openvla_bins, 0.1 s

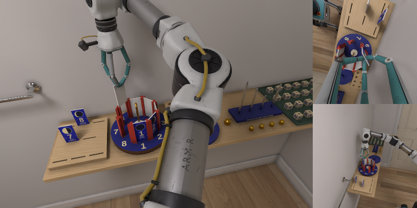R -139 -74 689, 3 74 67, 0 -67 74, 0, tips 0 -6 198, 7 4 199, -4 1 198. Base. Camera 592, -7 -77 -64

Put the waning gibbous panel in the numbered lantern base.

129 133 132 128 128 128 36 128 128 128 128 128 128 128 128 128 128 128 128
